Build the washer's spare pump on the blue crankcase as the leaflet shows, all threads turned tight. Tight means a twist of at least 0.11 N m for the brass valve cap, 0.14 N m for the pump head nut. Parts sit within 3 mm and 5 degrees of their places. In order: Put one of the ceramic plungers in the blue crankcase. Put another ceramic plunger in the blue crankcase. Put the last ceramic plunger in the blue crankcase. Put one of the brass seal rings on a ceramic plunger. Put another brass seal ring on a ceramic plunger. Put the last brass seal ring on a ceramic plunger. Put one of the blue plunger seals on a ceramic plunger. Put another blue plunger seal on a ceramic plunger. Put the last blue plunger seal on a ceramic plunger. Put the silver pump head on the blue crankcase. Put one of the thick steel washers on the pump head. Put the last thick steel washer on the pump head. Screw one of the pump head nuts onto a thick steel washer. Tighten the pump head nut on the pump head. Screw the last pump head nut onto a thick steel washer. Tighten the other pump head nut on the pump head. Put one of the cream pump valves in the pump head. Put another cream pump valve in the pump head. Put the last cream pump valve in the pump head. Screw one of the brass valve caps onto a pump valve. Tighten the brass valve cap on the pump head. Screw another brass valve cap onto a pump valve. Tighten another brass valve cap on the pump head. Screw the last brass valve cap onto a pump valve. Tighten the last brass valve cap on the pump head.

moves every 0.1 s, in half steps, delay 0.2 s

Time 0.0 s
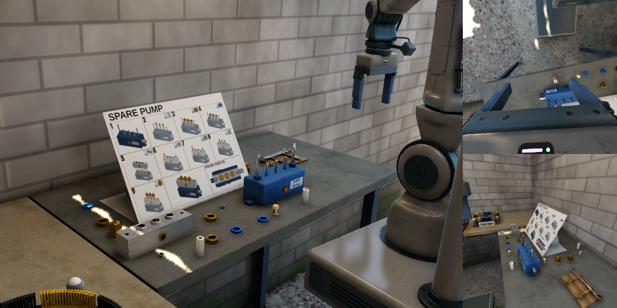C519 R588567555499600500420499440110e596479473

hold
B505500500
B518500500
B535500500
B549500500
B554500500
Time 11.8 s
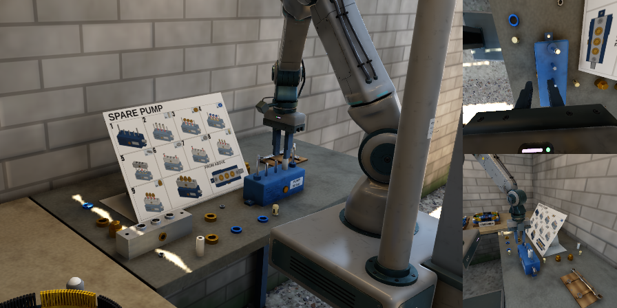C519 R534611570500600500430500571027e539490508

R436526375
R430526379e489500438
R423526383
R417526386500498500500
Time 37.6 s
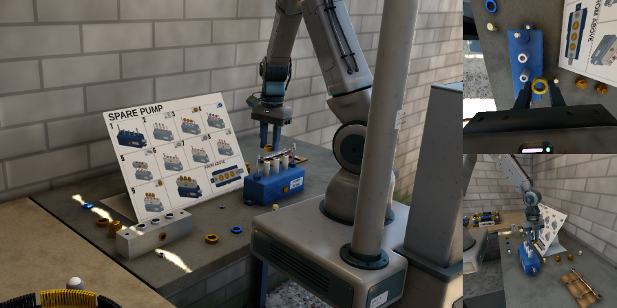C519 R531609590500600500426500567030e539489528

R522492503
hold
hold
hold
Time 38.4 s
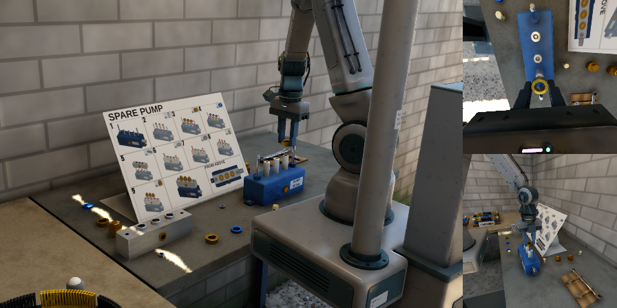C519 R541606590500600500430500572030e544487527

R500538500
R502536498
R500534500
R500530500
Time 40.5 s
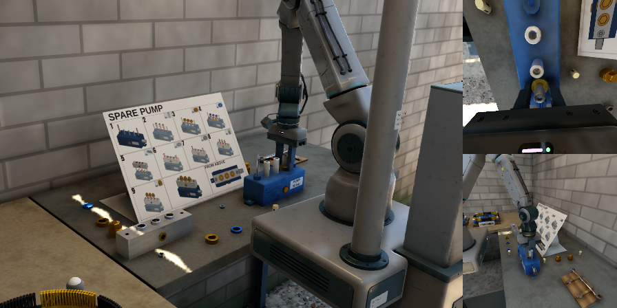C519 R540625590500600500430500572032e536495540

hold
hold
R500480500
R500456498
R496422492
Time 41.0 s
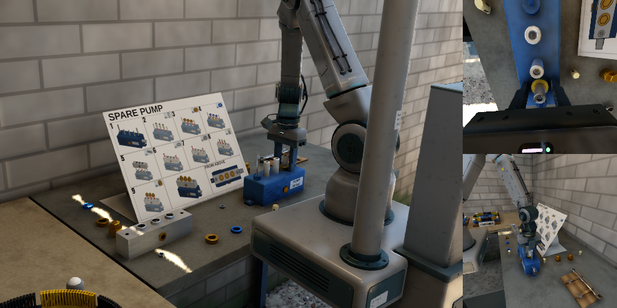C519 R540625590500600500430500572041e536495540

R489400482
R474398463
R459414440
R442450415
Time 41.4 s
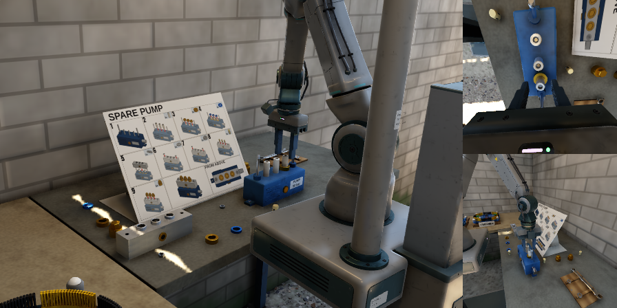C519 R539612588499600500430500572041e541489529

R429482397
R425514387
R423532387500500500503
R425542387
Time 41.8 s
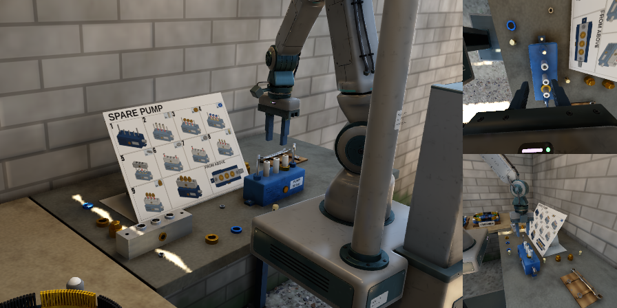C519 R529601573500600500430500571041e551482513

R425546387
R425546387
R425548389
R425548389
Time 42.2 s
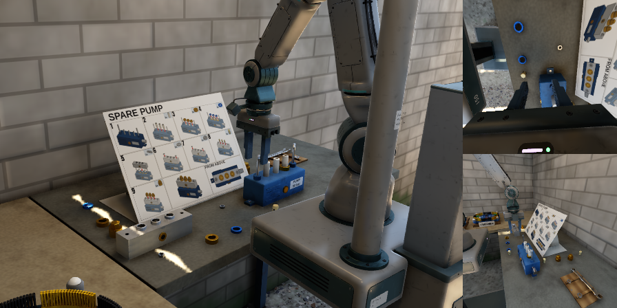C519 R515608550500600501430500571044e550481507

R425552391
R427558393
R433564401
R446566418
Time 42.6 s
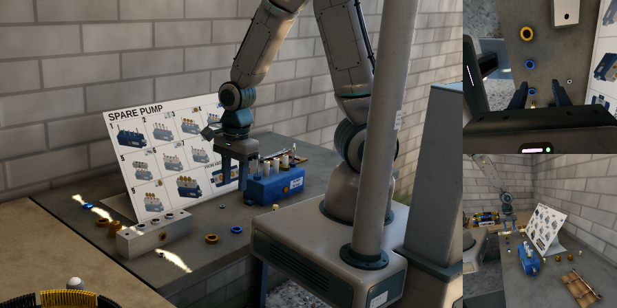C519 R501617528501600501430500571044e538484501

R461566442
R477556469
R489542488
R498522498
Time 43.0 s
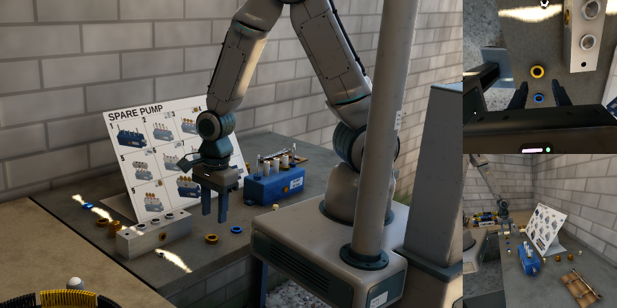C519 R490630512501600501430500571044e522492495

hold
hold
hold
R504512502
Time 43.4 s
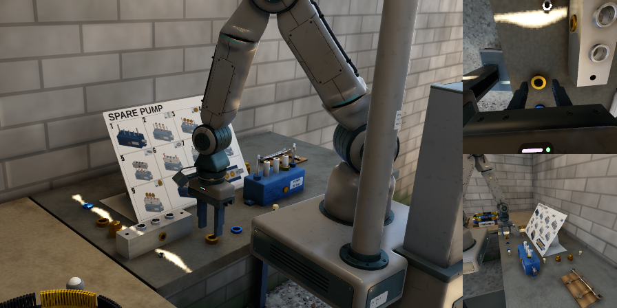C519 R489636510501600500430500572044e516495496

R506526500
R508532500
R504528500
R502518500
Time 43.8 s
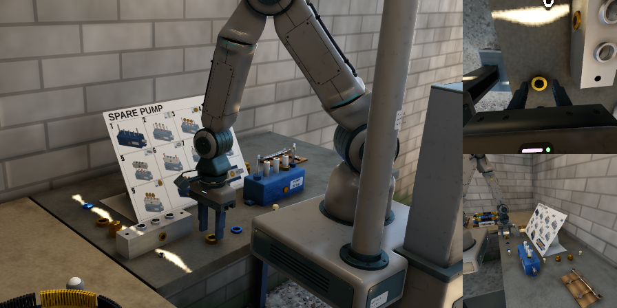C519 R490639510500600500430500572044e514497497

R500510500
hold
hold
hold
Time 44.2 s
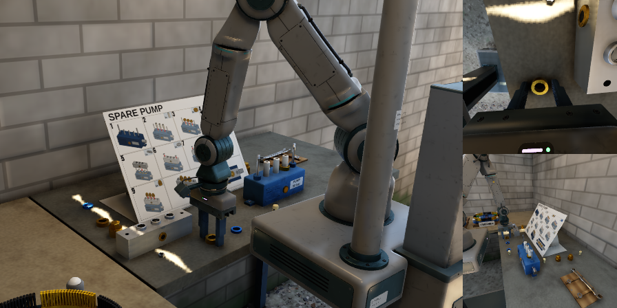C519 R490642510500600500430500572044e511499499

R500500500500502500481
hold
hold
hold
hold
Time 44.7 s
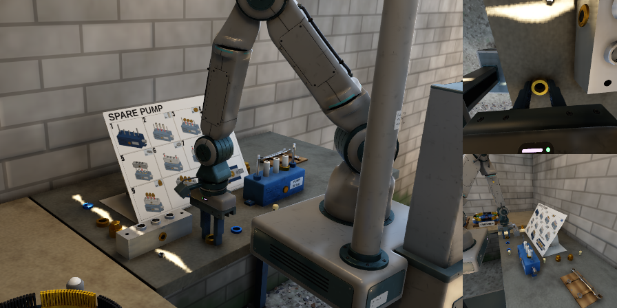C519 R490642510500600500431500572031e511499499

R500500502500498500494
hold
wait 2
R502482500
R502460502
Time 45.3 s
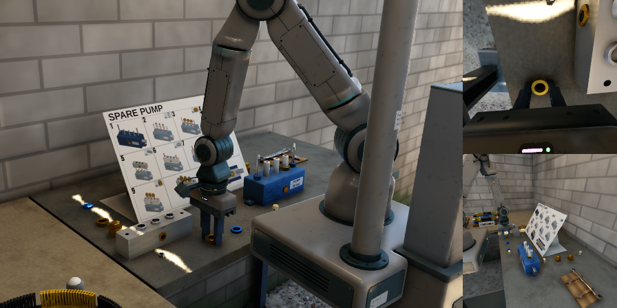C519 R490642510500600500430500572031e511499499

R511430514
R522410533
R535404560
R548412582500502500500
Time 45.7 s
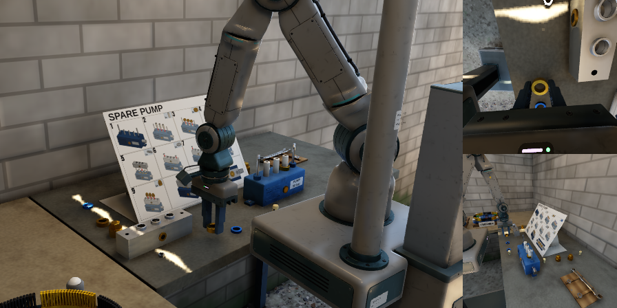C519 R491633512500600500430500571031e517494497

R559428597
R563440603
R567450609
R567456611
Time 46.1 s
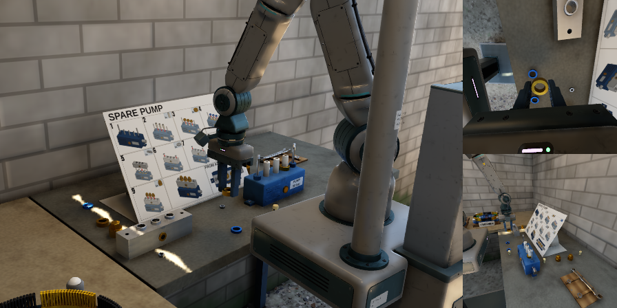C519 R501617528500600500431500572031e537484500

R567458611
R567460611
R569462613
R569466613
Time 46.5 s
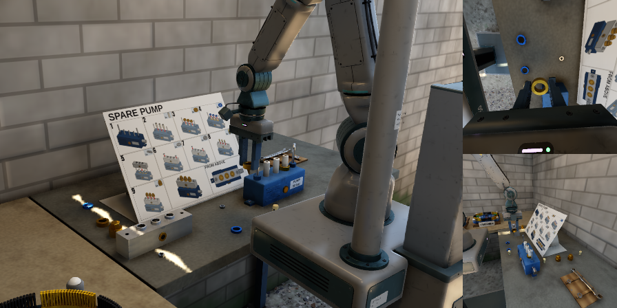C519 R513608549499600500431500572031e549481507

R567474611
R563484603
R552502586
R537520562500500498500
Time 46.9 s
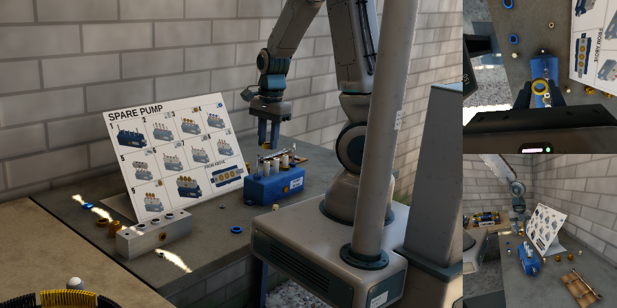C519 R526601572499600500431500572031e551481512

R520530533
R507530514e469514521
R502520502
hold
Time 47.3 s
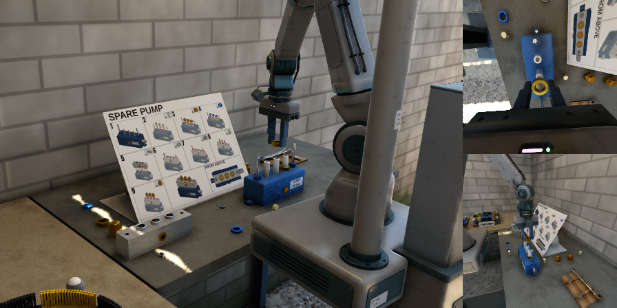C519 R533605583500600499431501572031e544485521

hold
hold
R500518498
R500536498
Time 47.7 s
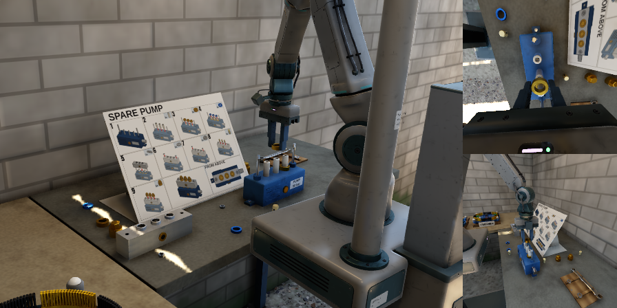C519 R533607583500600500431500572031e542486522

R500546498
R500540500
R500538498
R500536500
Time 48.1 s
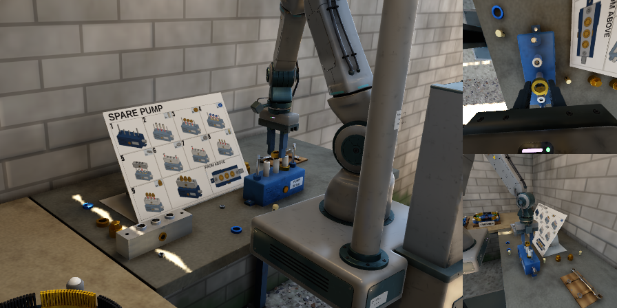C519 R533614583500600500431500572031e539488525

R500536500
R500534500
R500532500
R500526500
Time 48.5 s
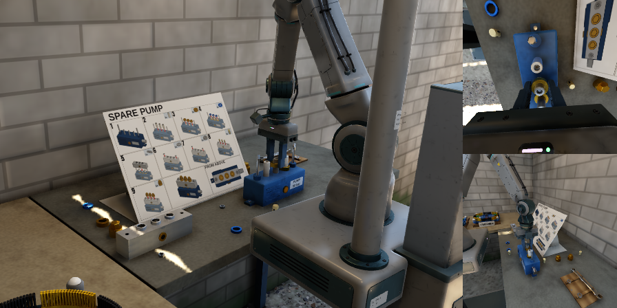C519 R533621582500600500431501572031e535491530

R500516500
hold
hold
R500502500500498500510
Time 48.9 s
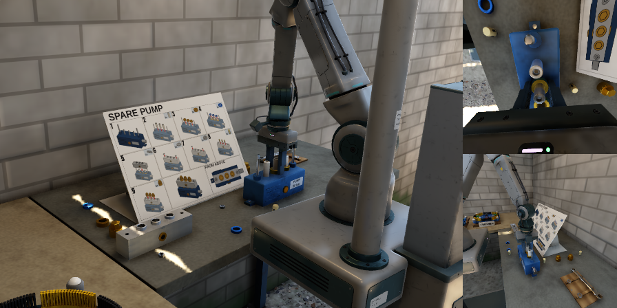C519 R533625582500600500431500572031e533493534

hold
R500500500
hold
R500498500
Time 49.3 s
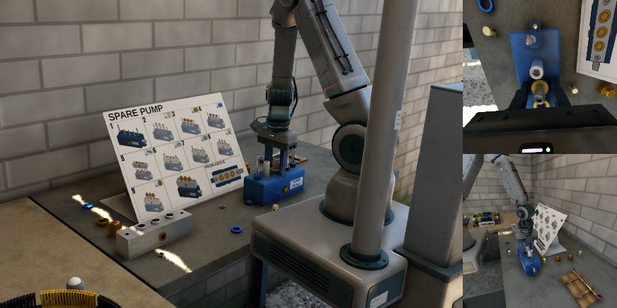C519 R533625582500600500430500572041e534493535

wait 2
R500478500
R498454498
R490424492
R477410481
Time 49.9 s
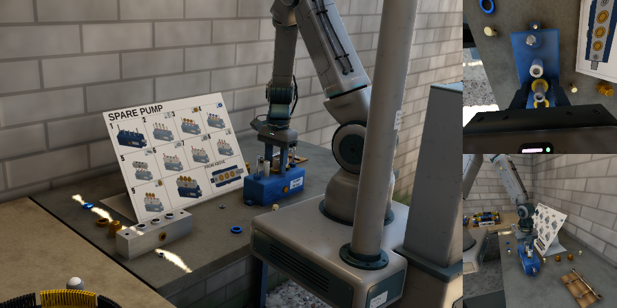C519 R533623583500600500430500572041e534493534

R448418458
R421438436500502500500
R398466419
R388482413
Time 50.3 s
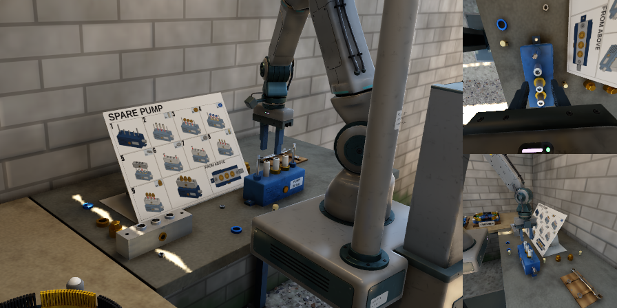C519 R526607577500600500430500572041e541486520

R382492413
R378492416
R376492422
R372492426500500502504
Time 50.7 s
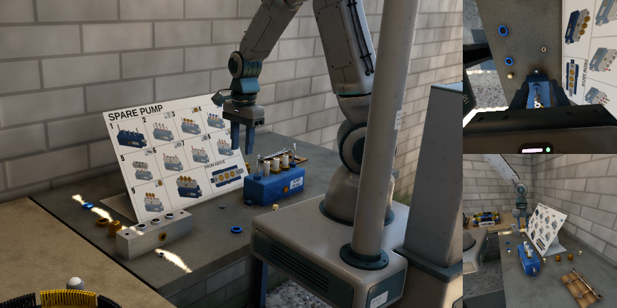C519 R504603560500600500431500572041e542483509

R371492432
R367492436
R365492444
R363492448e423540470
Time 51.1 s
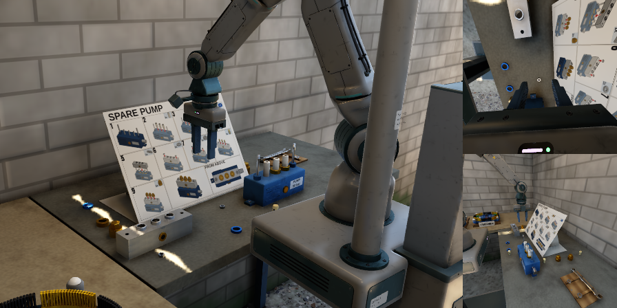C519 R479601545500600500431500572045e533486503

R362492456
R360492460
R360496466
R364506470
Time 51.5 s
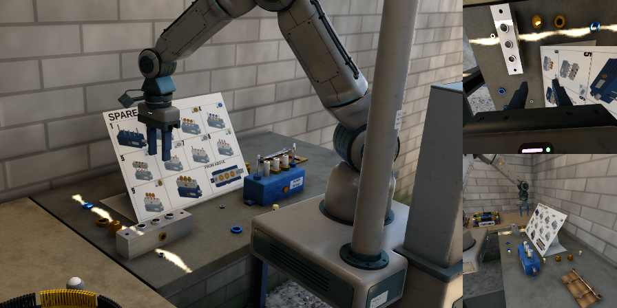C519 R452600535501600500431500572045e518494497

R381534477
R403568482
R438604491500498502500
R464626496
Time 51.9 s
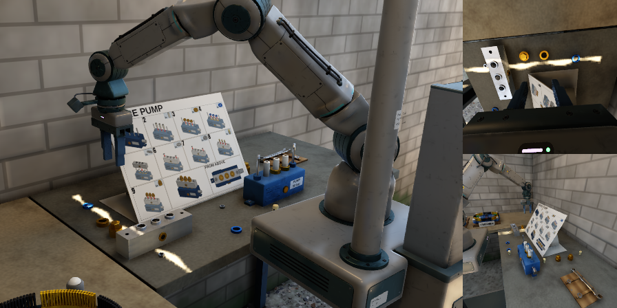C519 R426603529501600500431501572045e501508496

R486624501
R496606502
R502576502
R504550502
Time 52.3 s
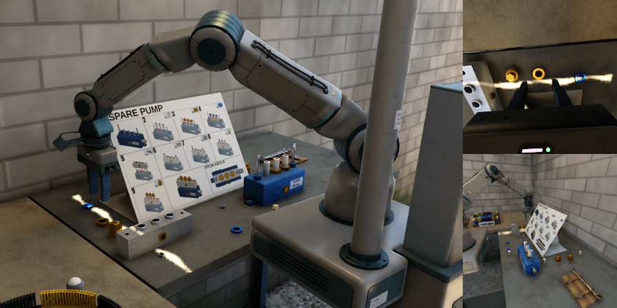C519 R419626527500600500430500572045e490523497

R502524502
hold
R500500500
hold
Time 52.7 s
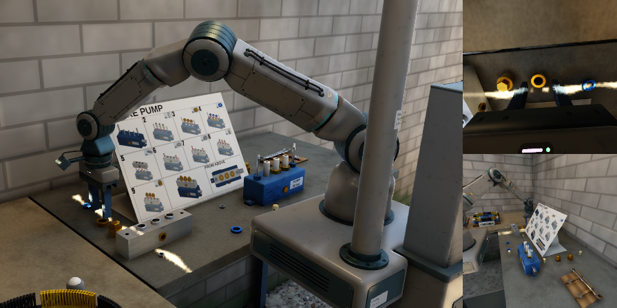C519 R420635528500600500430500572045e486528498

hold
R504514498
R506528498
R506536498
R502530500
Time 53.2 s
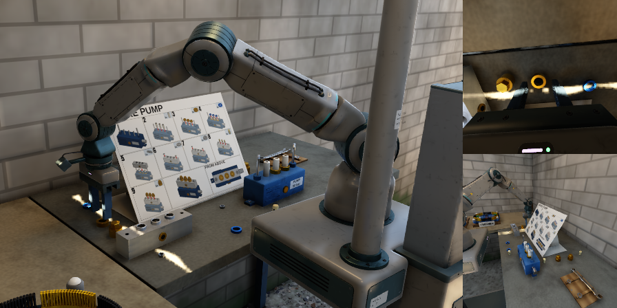C519 R420637527500600500430500572045e486529498

R502518500
R500508498
hold
R500500500500500500481
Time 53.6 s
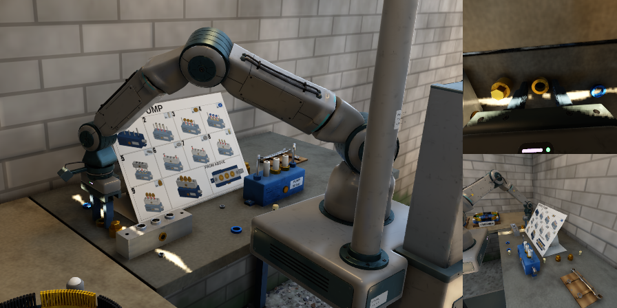C519 R420642527500600500430500572045e485531498

hold
hold
R500500500
hold
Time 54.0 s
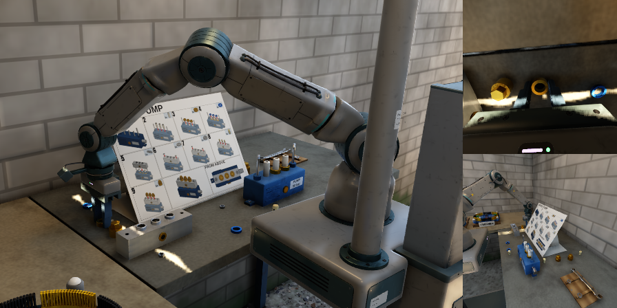C519 R420642527500600500430500572031e485532498

R500500500500500500494
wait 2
R500480500
R500456498
R500418492
R503394484
R509388476
R523400475
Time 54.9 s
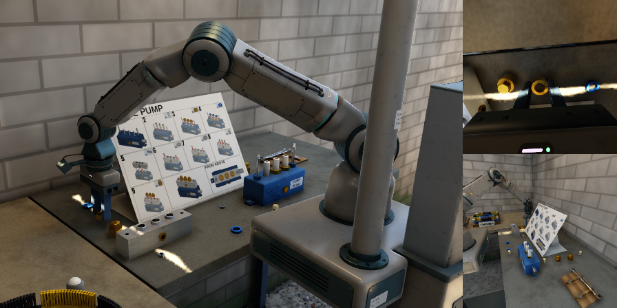C519 R420635526500600500430500572031e487527497

R552416492
R585428516
R612446541500502498500
R623460554
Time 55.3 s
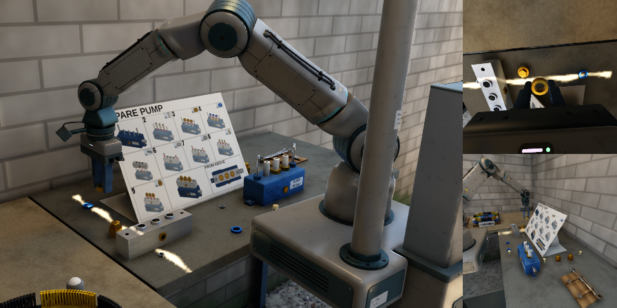C519 R425615522499600500430500572031e496514493

R627474562
R627480566e571446523
R629486570
R627488570
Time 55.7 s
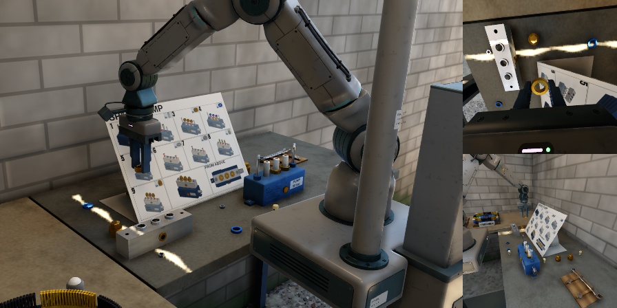C519 R448606532500600500431500572031e512498497

R627488570
R627486570
R627486568
R625488568
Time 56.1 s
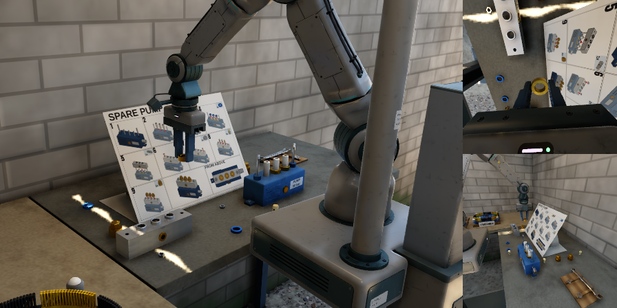C519 R473603546500600500431500572031e526489502

R627488568
R627488568
R623492566
R615500565
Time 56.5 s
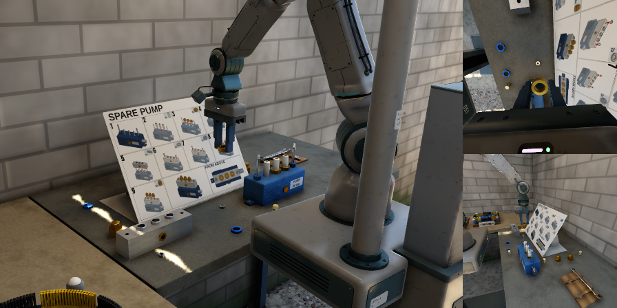C519 R498601560500600500431500572031e539484508

R595514554500500498500
R570526539
R539534520
R514532507
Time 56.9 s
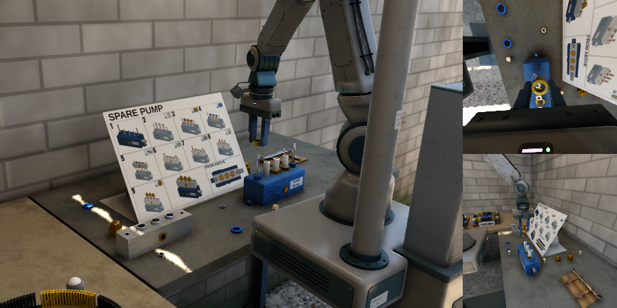C519 R521601572499600500431499572031e546483513

R502520502
R500508500
hold
hold
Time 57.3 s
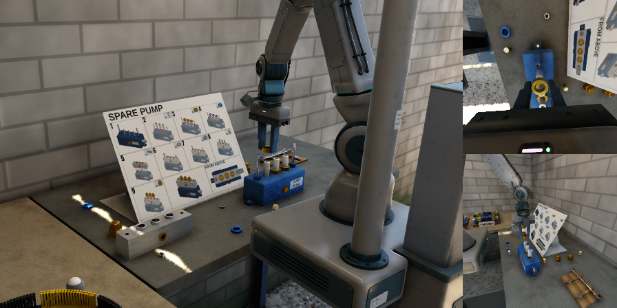C519 R525607575500600500431500572031e543484517

hold
R500518500
R500536500
R500546500e463518522
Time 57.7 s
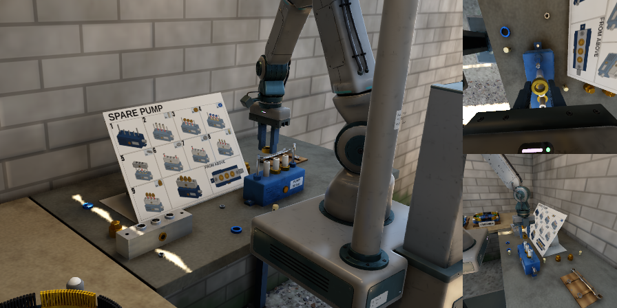C519 R526607575500600500431500572031e543484517

R498540500
R500536500
R500536500
R500536500
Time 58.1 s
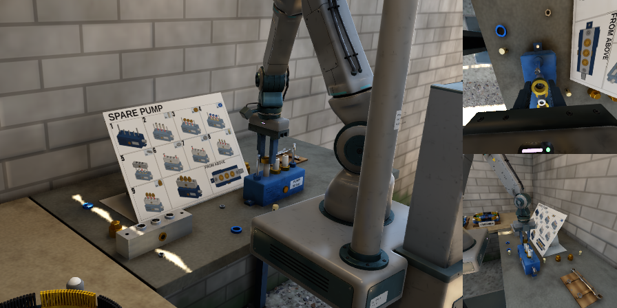C519 R525615575500600500431500572031e537487521

R500534500
R500530498
R500526500
R500516500
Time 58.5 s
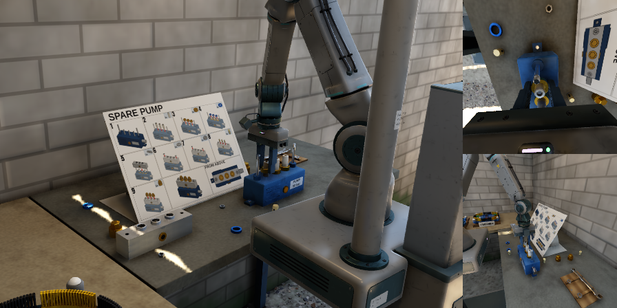C519 R525622575500600500431500572031e533490526

hold
hold
R500502498500500500510
hold
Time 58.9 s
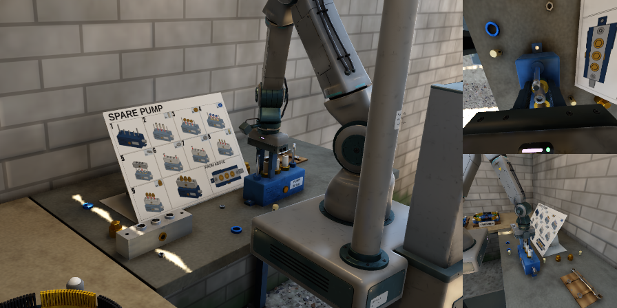C519 R525625575500600500431500572031e531492529

R500500500
hold
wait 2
R498484498
R494468494
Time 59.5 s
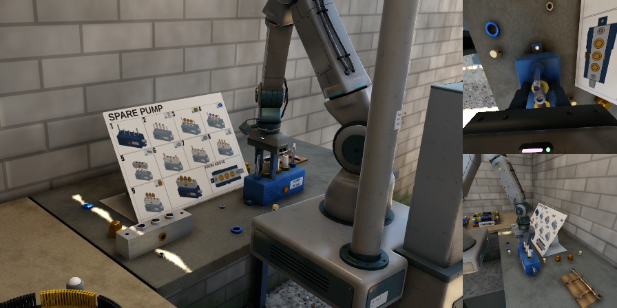C519 R525625575500600500431500572041e531492529

R479460481502502498500
R462468466504504496500
R443488445510514490500
R437508427515526481500
